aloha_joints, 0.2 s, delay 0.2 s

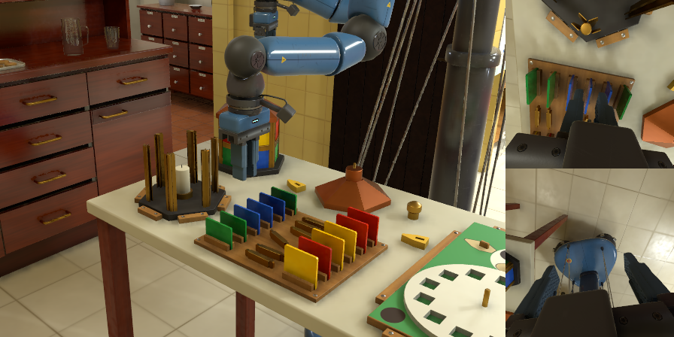R joints -17 7 107 0 -114 17, 449 -105 205, 0 0 -100, 0 -100 0, 94. L joints 57 6 91 0 -96 -79, 293 543 103, 0 -1 -100, -38 -92 0, 20. Torso joints 830. Base. Camera -34 1514 526, 28 -88 -38, -95 -31 1
[0.997, 0.097, 1.582, 0.003, -1.683, -1.387, 0.21, -0.291, 0.121, 1.876, 0.000, -1.997, 0.292, 1.00, 0.830, 0.000, 0.000, 0.000]

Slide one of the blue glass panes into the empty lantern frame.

[1.086, 0.073, 1.510, 0.002, -1.585, -1.495, 0.21, -0.291, 0.122, 1.874, 0.000, -1.996, 0.291, 1.00, 0.830, 0.000, 0.000, 0.000]
